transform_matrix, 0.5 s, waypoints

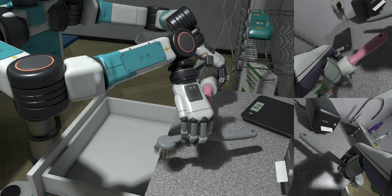R 619 -73 993, 0 0 -100, 72 -69 0, 10, tips 16 35 121, 21 62 122, 4 60 122, -13 58 120, -27 60 108. L 571 202 989, 0 0 -100, -98 -18 0, 48, tips 16 -14 122, 21 -77 123, 4 -77 123, -13 -77 120, -28 -75 108. Camera 758 -618 1433, -39 77 -51, 89 45 -1
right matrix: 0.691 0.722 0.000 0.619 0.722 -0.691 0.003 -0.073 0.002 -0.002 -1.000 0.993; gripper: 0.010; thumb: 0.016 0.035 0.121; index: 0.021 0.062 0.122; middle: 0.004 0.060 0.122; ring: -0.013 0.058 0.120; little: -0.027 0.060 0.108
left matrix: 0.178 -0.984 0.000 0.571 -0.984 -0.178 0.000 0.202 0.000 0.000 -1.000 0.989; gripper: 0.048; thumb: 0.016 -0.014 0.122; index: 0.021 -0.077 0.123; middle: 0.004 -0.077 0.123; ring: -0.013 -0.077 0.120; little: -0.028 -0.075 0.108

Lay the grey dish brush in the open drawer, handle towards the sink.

right matrix: 0.673 0.740 -0.002 0.610 0.740 -0.673 0.002 -0.071 0.000 -0.003 -1.000 1.006; gripper: 0.000; thumb: 0.015 0.043 0.119; index: 0.021 0.056 0.121; ring: -0.012 0.057 0.119; little: -0.028 0.060 0.108
left matrix: 0.179 -0.984 -0.001 0.571 -0.984 -0.179 0.001 0.202 -0.001 0.001 -1.000 0.990; gripper: 0.033; thumb: 0.015 -0.027 0.119; index: 0.021 -0.070 0.122; middle: 0.004 -0.072 0.122; ring: -0.012 -0.074 0.119
